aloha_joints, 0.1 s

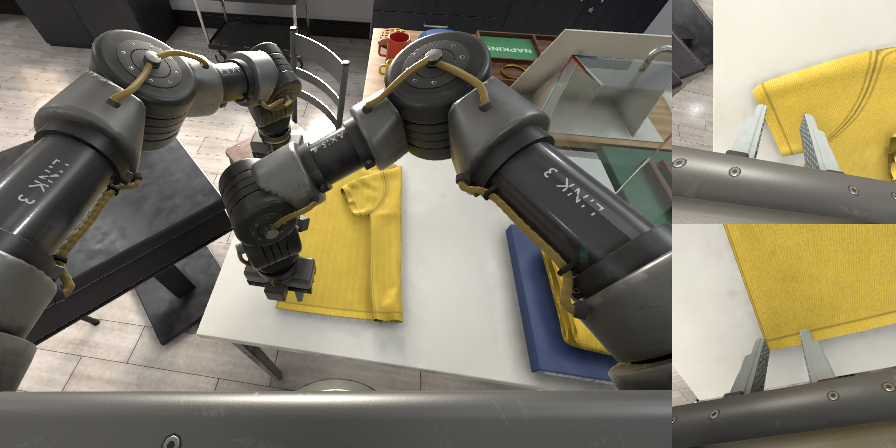R joints 91 -19 -112 98 -67 -2 35, 348 93 40, 0 0 -100, -15 -99 0, 36. L joints 91 -2 -129 45 -61 27 -45, 658 130 39, 0 0 -100, -15 -99 0, 38. Torso joints 735. Base. Head 0 56. Camera 121 0 618, 56 0 -83, 0 -100 0
[1.581, -0.027, -2.246, 0.790, -1.062, 0.466, -0.783, 0.35, 1.593, -0.327, -1.958, 1.710, -1.176, -0.032, 0.607, 0.32, 0.735, 0.000, 0.000, 0.000, -0.002, 0.977]

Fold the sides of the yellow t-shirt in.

[1.567, -0.033, -2.254, 0.772, -1.055, 0.469, -0.787, 0.35, 1.578, -0.327, -1.971, 1.701, -1.169, -0.043, 0.598, 0.32, 0.735, 0.000, 0.000, 0.000, -0.004, 0.976]
